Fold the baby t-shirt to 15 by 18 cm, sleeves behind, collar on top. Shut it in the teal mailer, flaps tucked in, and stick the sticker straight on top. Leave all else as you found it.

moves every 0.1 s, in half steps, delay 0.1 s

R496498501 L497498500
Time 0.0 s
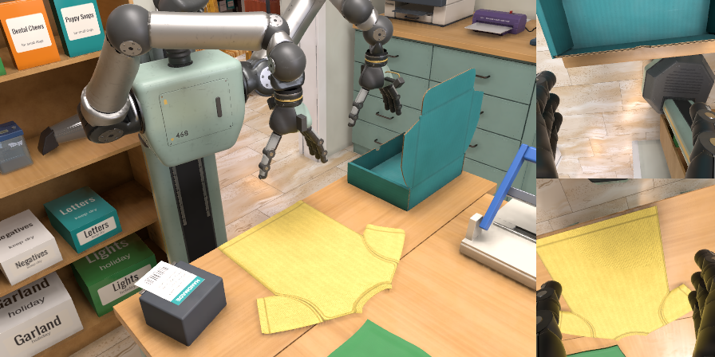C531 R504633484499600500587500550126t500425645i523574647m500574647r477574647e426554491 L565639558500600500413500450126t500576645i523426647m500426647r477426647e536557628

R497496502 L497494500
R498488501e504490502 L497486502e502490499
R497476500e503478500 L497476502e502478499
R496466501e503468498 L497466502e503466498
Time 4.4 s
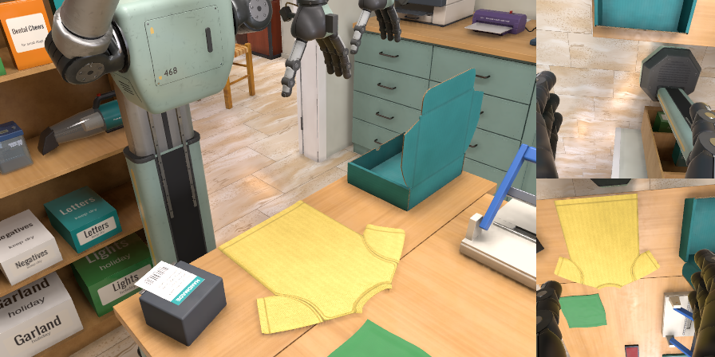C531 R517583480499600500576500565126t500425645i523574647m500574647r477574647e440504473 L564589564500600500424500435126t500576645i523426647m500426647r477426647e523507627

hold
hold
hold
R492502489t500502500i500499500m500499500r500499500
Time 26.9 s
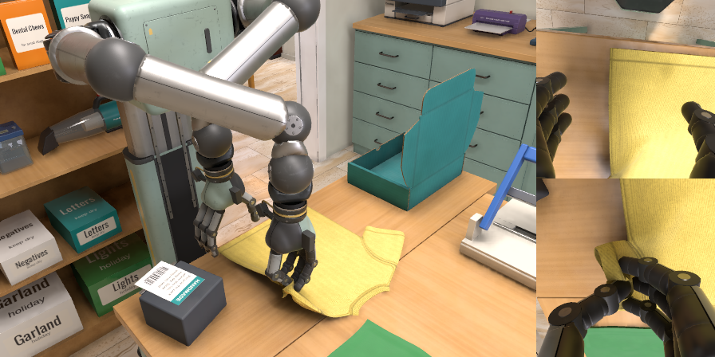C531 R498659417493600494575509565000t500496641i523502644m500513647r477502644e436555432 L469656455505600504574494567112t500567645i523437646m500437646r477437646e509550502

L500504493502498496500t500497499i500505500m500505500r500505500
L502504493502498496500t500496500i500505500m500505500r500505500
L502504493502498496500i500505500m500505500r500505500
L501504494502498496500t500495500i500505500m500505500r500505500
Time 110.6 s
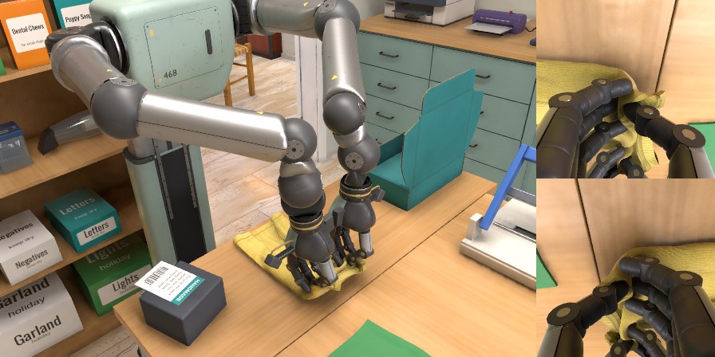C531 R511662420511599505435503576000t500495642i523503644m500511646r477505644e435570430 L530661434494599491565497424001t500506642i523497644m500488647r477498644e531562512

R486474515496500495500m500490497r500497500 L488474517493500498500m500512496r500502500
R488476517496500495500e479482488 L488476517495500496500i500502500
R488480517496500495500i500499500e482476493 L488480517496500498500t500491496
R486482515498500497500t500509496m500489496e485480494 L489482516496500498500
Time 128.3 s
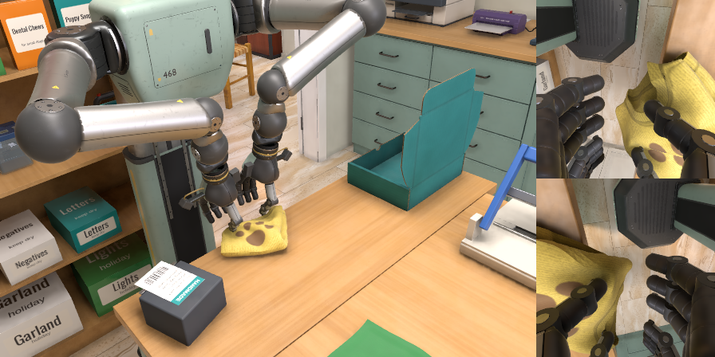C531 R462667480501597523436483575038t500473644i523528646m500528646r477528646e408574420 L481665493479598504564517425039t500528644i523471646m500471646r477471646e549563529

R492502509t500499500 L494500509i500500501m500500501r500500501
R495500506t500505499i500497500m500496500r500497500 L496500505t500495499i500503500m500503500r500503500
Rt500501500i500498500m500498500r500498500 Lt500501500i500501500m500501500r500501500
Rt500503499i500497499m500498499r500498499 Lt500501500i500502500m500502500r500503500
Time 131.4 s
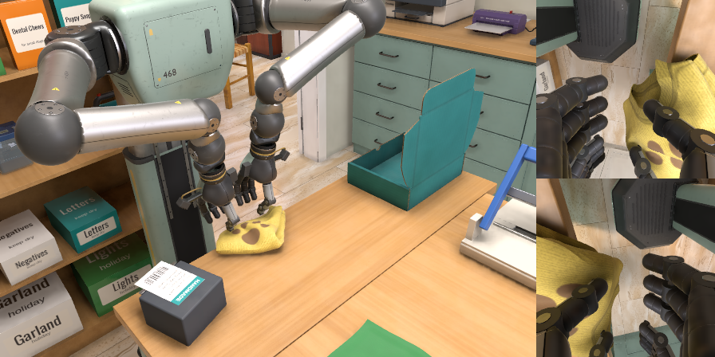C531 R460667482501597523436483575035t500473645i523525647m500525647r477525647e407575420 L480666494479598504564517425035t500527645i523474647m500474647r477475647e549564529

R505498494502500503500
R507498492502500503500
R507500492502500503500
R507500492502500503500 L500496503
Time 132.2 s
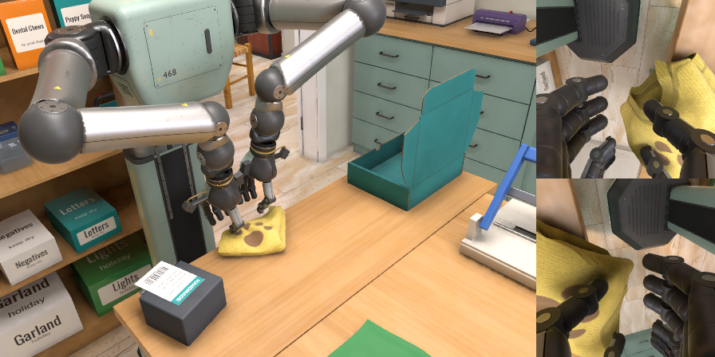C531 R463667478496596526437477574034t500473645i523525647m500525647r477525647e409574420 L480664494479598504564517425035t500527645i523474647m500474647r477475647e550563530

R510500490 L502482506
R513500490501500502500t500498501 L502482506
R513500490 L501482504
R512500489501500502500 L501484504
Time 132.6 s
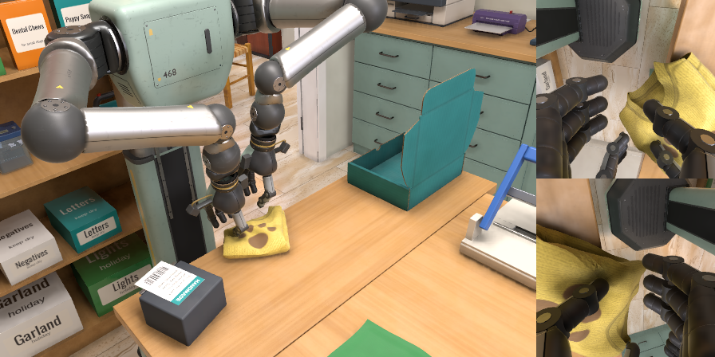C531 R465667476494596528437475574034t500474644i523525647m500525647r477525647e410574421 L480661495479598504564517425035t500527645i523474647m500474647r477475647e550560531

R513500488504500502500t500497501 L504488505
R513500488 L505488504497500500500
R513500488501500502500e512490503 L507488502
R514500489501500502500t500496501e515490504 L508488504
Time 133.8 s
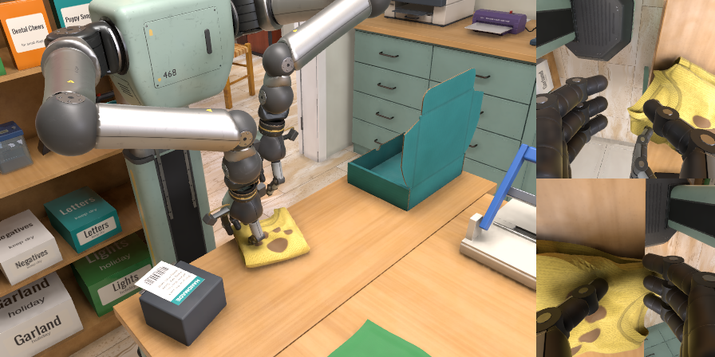C531 R474667467492595531438471573035t500473645i523525647m500525647r477525647e416572422 L486653496480598500564513424035t500527645i523474647m500474647r477475647e554554539

R513500490 L518490501497498500500
R514500489 L518490501
R513500490 L520492500497500500500
R513500490 L521492502
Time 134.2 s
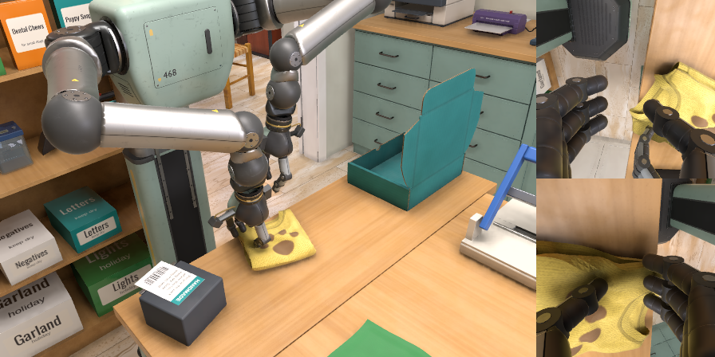C531 R477667465492595531438471573035t500473645i523525647m500525647r477525647e418572423 L491651496480598498565512425035t500527645i523474647m500474647r477475647e556553543

R514500492t500496501 L523492500499500498500
R514500492 L523492500498500497500
R511500492 L523492500
R506500495 L513494500497500500500
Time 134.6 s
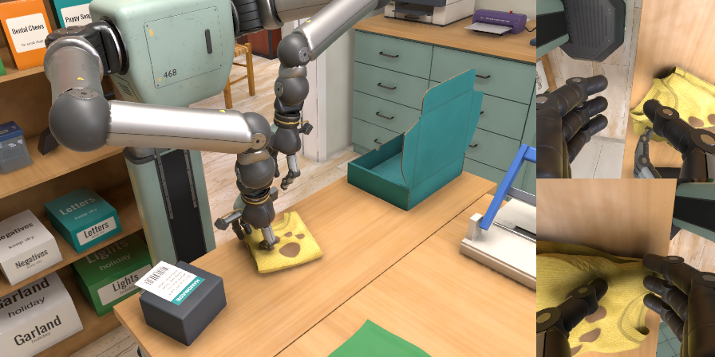C531 R481667463492595531438471573035t500473645i523525647m500525647r477525647e420572423 L496650496481598497565510424035t500527645i523474647m500474647r477475647e558552547

L503498500
hold
hold
hold
hold
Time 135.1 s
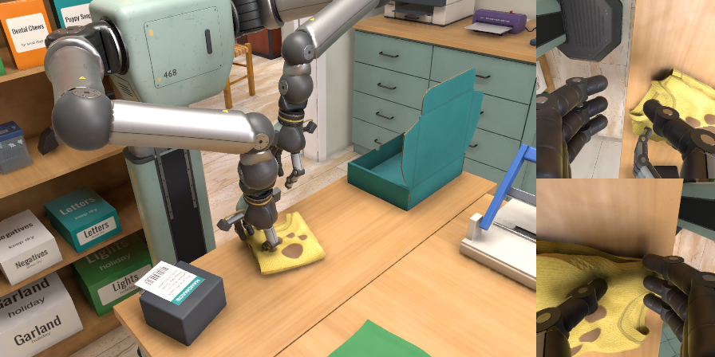C531 R482667462492595531438471573035t500473645i523525647m500525647r477525647e421571424 L498649496481598496565509424035t500527645i523474647m500474647r477475647e559552549

L497500500
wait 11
Rt500497501
R498498501 L499498498
R498494501 L500498497
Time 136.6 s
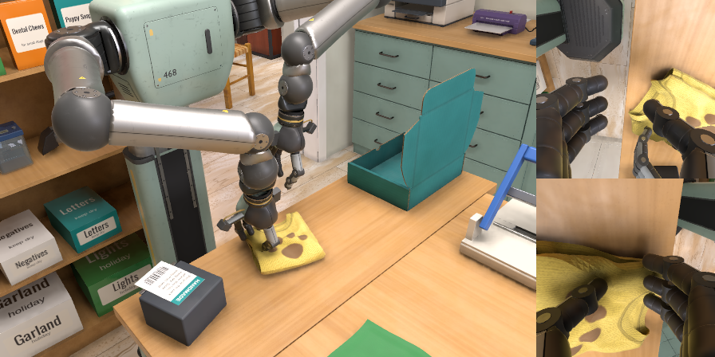C531 R482667462492595531438471573035t500473645i523525647m500525647r477525647e421571424 L498649496481598496565509424035t500527645i523474647m500474647r477475647e559552549

R498490501t500497500 L502498496500502500500
R498488501t500498500e504482502 L502496493
R498484501e504478502 L502496493499502498500
R497482502t500501500e503478498 L504496492499504498500
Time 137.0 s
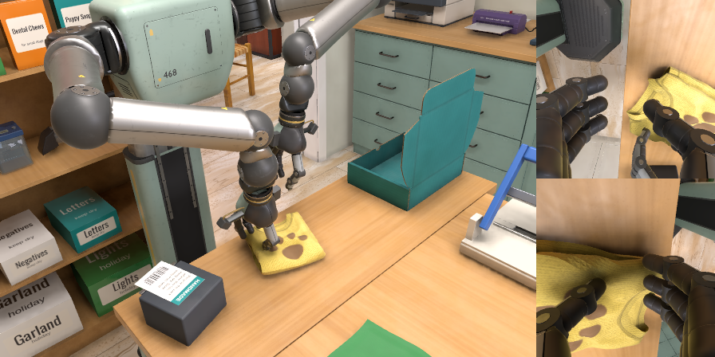C531 R482666462492595531438471573037t500471645i523525647m500525647r477525647e421569424 L498649494481598496564509424035t500527645i523474647m500474647r477475647e558551548

R497482502t500502500e502480499 L503496490
R498480501 L503496488499502498500
R498478501 L505496486499504498500
R498478501 L506496485499504498500
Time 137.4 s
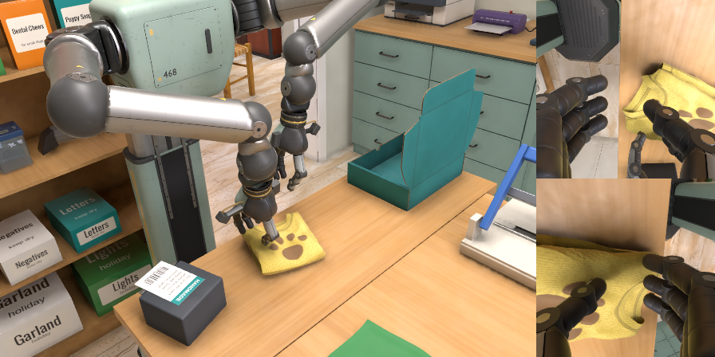C531 R482662462492595531438471573036t500472645i523525647m500525647r477525647e421565424 L499648492482598496562508422035t500527645i523474647m500474647r477475647e558551547

R497476502499500498500i500502500m500501500r500501500 L508496484499504498500
R496474501498500497500 L507498482499504498500
R490472497495502496500t500498500i500503500m500502500r500503500 L507498480498504497500
R484472492494502495500r500502500 L506500478499506496500
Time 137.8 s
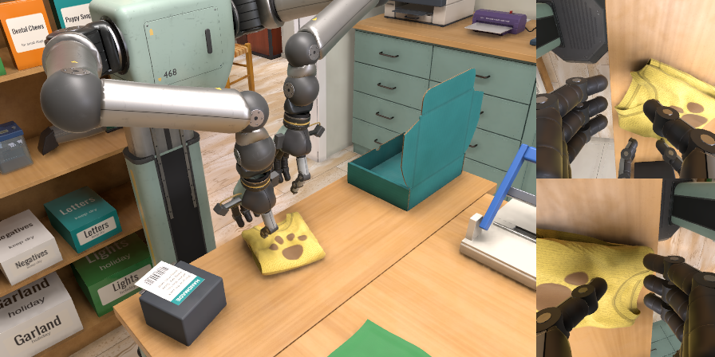C531 R482657462493595530438472573036t500472645i523526647m500526647r477526647e419562423 L501648488483598495560507420035t500527645i523474647m500474647r477475647e557550545

R478470487494502495500i500502500m500502500r500502500 L506500475500506497500
R472470483494502495500t500498500m500502500r500502500e464472492 L506498471500506497500e484492475
R468470481492502493500t500498500i500502500m500503500r500502500e458466494 L505498466501508494500
R465470476492502493500t500497500i500502500r500503500 L501500462501508494500
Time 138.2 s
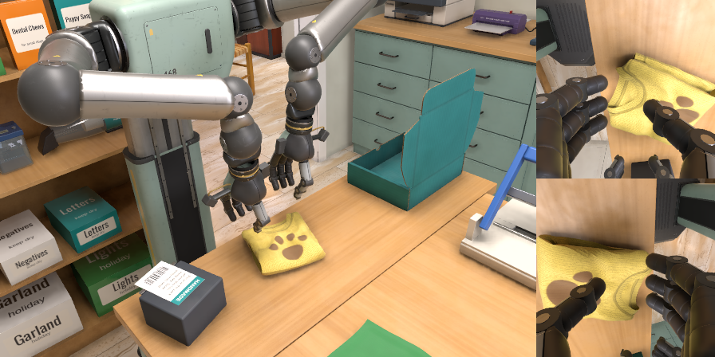C531 R478651459497597525438478575040t500470645i523528647m500528647r477528647e412558421 L503648482485599496556506418035t500527645i523474647m500474647r477475647e554549541

R464470475492502493500 L500500460499508496500i500501500
R465472476491502494500t500497500i500502500m500502500r500503500 L500502460499508496500
R470476480492502496500i500502500 L500502460499508496500
R474478482492500496500t500497500i500503500m500503500r500503500 L499502461499508496500
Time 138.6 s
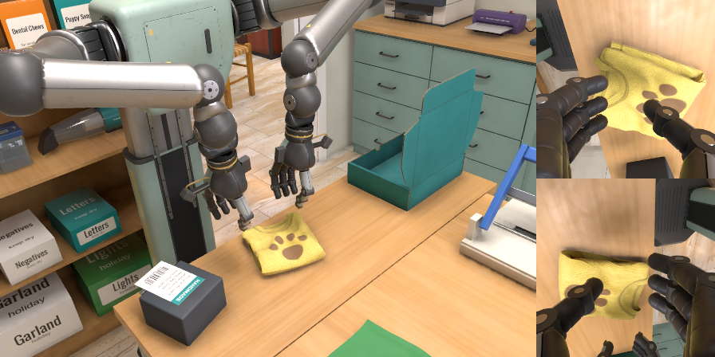C531 R470645453503598519438487578045t500468645i523530647m500530647r477531647e400553420 L504648473488599497551504414035t500527645i523475647m500474647r477475647e549548533

R478480484495500496500r500502500 L499500461499506496500
R484484485496502498500t500496500i500504500m500504500r500504500e480482503 L496500465499506496500
R486484485494502499500t500498500i500502500m500502500r500502500e489478506 L495502466499508496500
R489484488t500495500i500505500m500505500r500504500 L497502470499508496500
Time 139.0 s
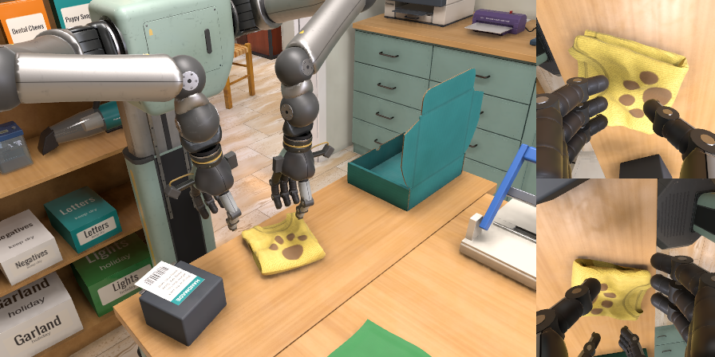C531 R465641448505599515439492579050t500465645i523533647m500533647r477534647e393550420 L503649464491600498546502411035t500527645i523475647m500474647r477475647e543548525

R487486490497502500500t500498500i500502500m500502500r500502500 L497502472499506496500
R489486488497502500500t500495500i500505500m500505500r500505500e488484504 L498504474500506497500
R490488487496502501500t500498500i500502500m500502500r500502500e494480505 L496506475500506497500
R492488489496502501500t500495500i500505500m500505500r500505500 L496504478499506496500
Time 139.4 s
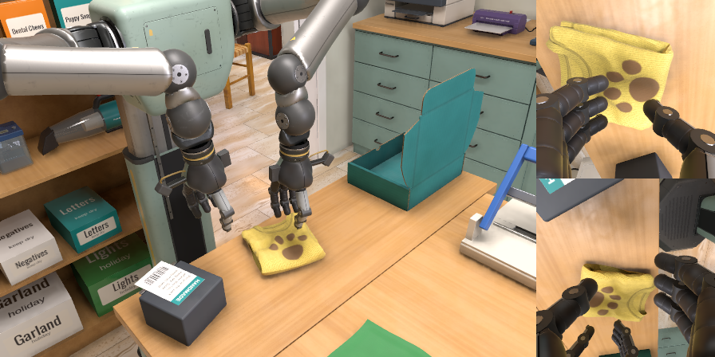C531 R463638445506599512440494580057t500462645i523537647m500537647r477537647e389546421 L503650457494600499542502409035t500527645i523475647m500474647r477475647e538549519

R493490490497502500500t500497500i500502500m500502500r500502500 L496504481499506496500
R494490492497502500500t500495500i500505500m500505500r500505500 L496506481500506497500
R497492492497502500500t500497500i500502500m500502500r500502500 L496506481500506497500
R497494492497502500500t500495500i500504500m500504500r500504500e500490503 L495506484500504497500
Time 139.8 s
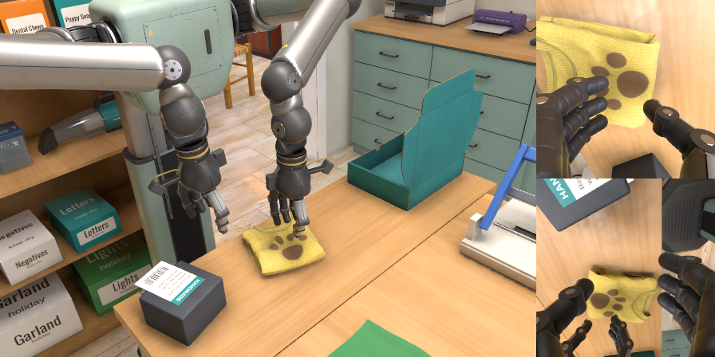C531 R461636442506599510441496581065t500458645i523541647m500541647r477541647e387545421 L502651451496600500537501407035t500527645i523475647m500474647r477475647e532549515

R497494492497500500500t500497500r500502500e501488504 L495506486500504497500
R499494496497500500500t500496500i500504500m500504500r500504500 L496504488499504498500
R499496496497502500500 L497502490499504498500
R499496496t500497500i500503500m500503500r500503500 L498502491
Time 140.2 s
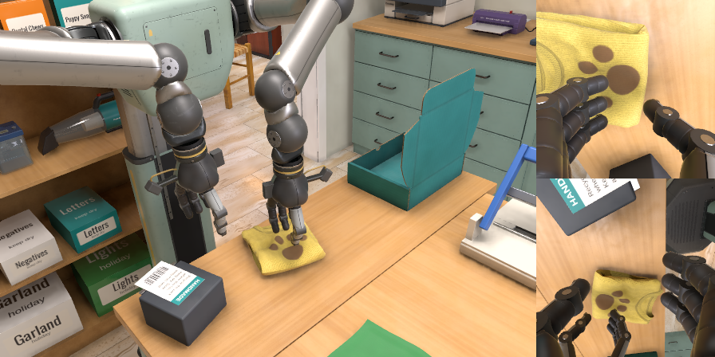C531 R461635440507599508441498581073t500454645i523544647m500544647r477544647e386543422 L501653447498600500534501406035t500527645i523475647m500474647r477475647e528550511

R499498498497500500500t500497500m500503500r500503500 L497504492500502497500
R500498500i500502500r500502500 L496504495500504497500
R500498500 L498502497
hold
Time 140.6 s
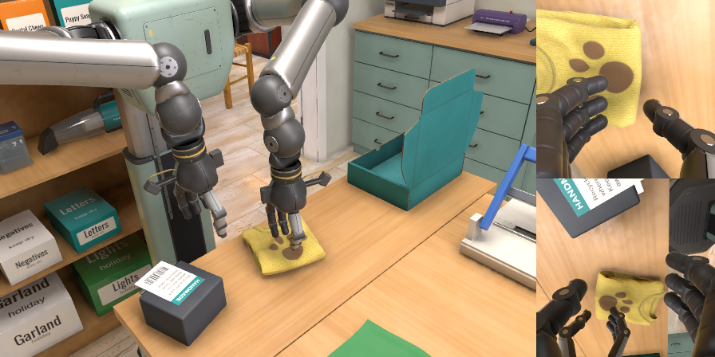C531 R460635438507600506442499581079t500451645i523547647m500548647r477548647e386543422 L500654445500600501532501405035t500527645i523475647m500474647r477475647e525551509

hold
hold
hold
hold
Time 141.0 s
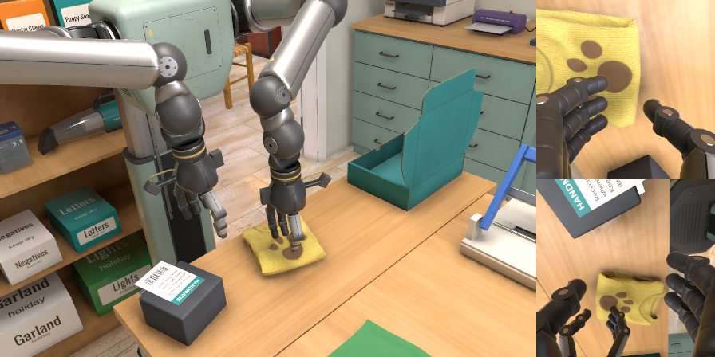C531 R461635438507600506442499581080t500451645i523548647m500548647r477548647e386543422 L500654445500600501531501405035t500527645i523475647m500474647r477475647e524551509

L501496504
hold
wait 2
L501502504t500499500m500501500
L502506503503500500500
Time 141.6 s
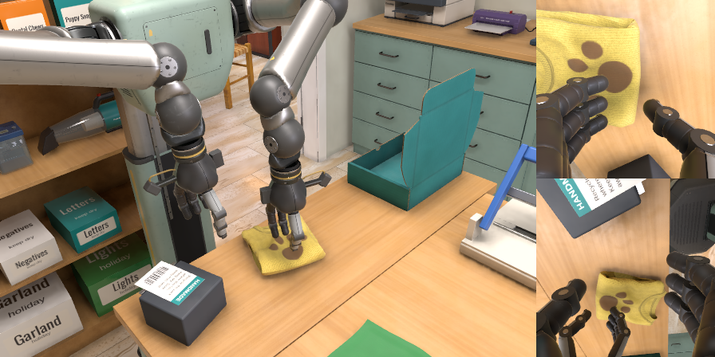C531 R461635438507600506442499581080t500451645i523548647m500548647r477548647e386543422 L500654445500600501531501405035t500527645i523475647m500474647r477475647e525551509

L503508500504500502500
L502508499504498502500
L503510500506498501500
L502510503507500502500
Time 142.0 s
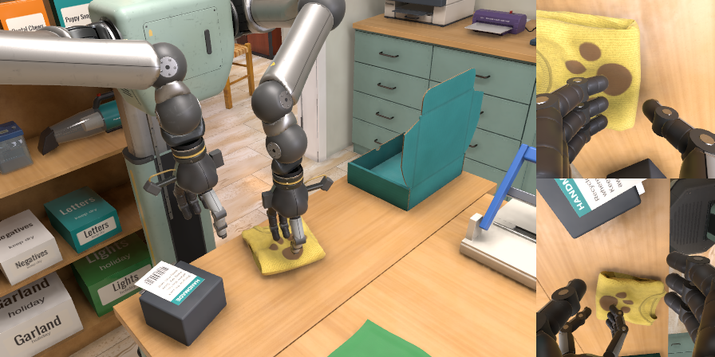C531 R461635438507600506442499581080t500451645i523548647m500548647r477548647e386543422 L501656444499600504532504405033t500526645i523475647m500475647r477475647e523553508

L502510503505500504500i500501500r500501500
L503510500504500502500
L503510500506500501500
L501508502507498502500
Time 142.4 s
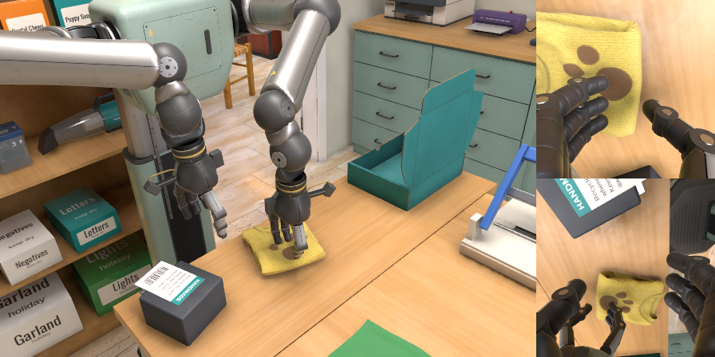C531 R461635438507600506442499581080t500451645i523548647m500548647r477548647e386543422 L501659444497600508532509406033t500526645i523476647m500475647r477475647e521555506

L503508500507498502500
L503510500506500501500
L502510503507500502500m500501500r500501500
L502510503507500502500
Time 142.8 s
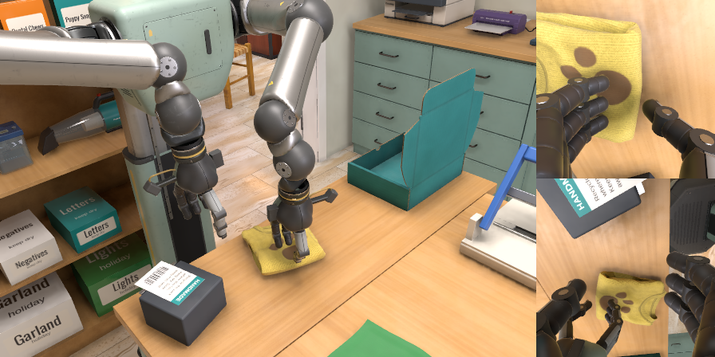C531 R461635438507600506442499581080t500451645i523548647m500548647r477548647e386543422 L502661444496599513532514406033t500526645i523476647m500475647r477476647e516558503

L501510502507498502500
L500508503
L500508503
L501510504
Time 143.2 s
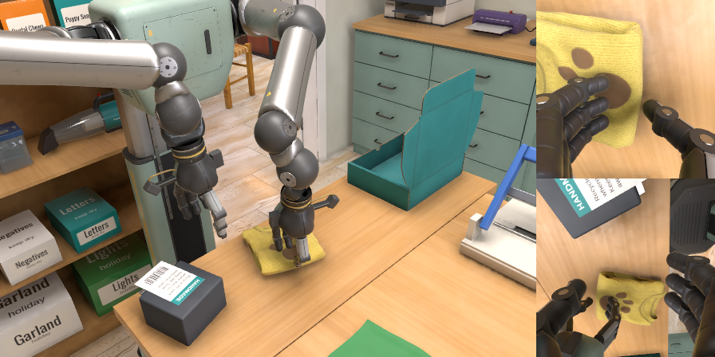C531 R461635438507600506442499581080t500451645i523548647m500548647r477548647e386543422 L502663444494598517533519407032t500526645i523476647m500476647r477476647e512562501

L501510504
L501508504
L500506503
L500506503
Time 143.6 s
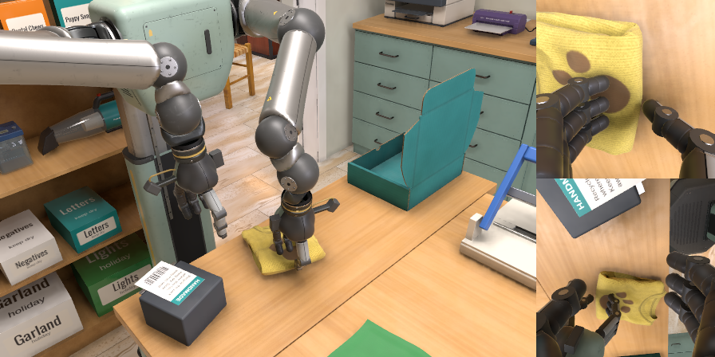C531 R461635438507600506442499581080t500451645i523548647m500548647r477548647e386543422 L502666444494598517533519407032t500526645i523476647m500476647r477476647e512564501

L498506504
L501506504
L501506504
L501506504
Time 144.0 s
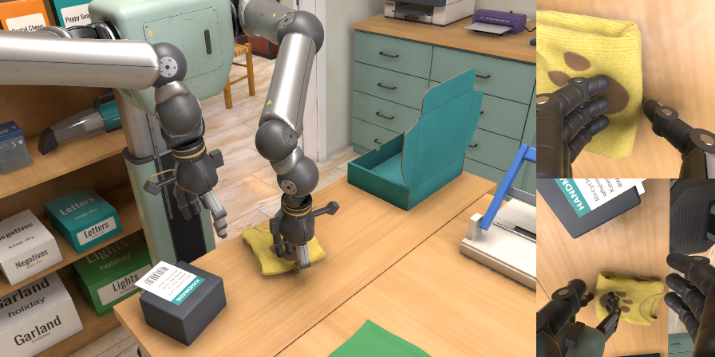C531 R461635438507600506442499581080t500451645i523548647m500548647r477548647e386543422 L502668444494598517533518407032t500526645i523476647m500476647r477476647e511564500

L501506504
L501504504
L501502504
hold
